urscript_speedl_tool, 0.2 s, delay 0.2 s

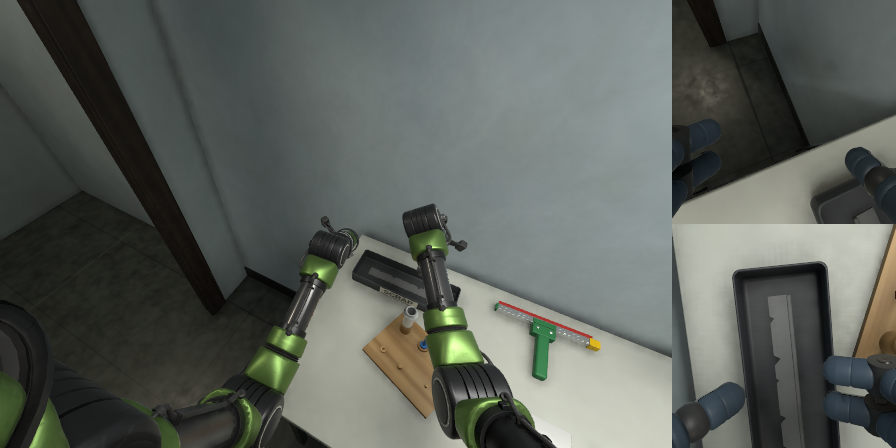R 268 738 522, 19 98 -11, -48 0 -88, 44, tips 0 -31 129, 12 30 131, -12 30 131. L -16 752 587, -27 85 45, 82 -5 58, 80, tips 0 49 145, 12 -48 146, -12 -48 147. Base. Camera 1689, 0 73 68, 100 0 0

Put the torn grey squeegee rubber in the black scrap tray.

halt
